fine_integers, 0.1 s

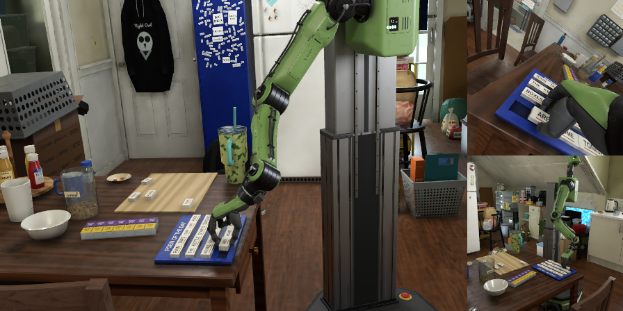R 232 -591 32, -1 -8 -100, -42 -91 8, 21, tips 14 28 124, 24 64 126, 6 65 125, -10 43 56. Base. Camera 1487 -828 653, -94 21 -28, 24 97 -7
23159,-59063,3231,29890,-6505,123,2133,1429,2816,12407,2358,6414,12557,613,6484,12536,-994,4299,5603,0,0,0

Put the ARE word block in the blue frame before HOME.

23123,-58812,3109,29878,-6502,117,647,1519,4134,12127,2302,5726,12363,631,5899,12326,-993,4307,5605,1,0,-1
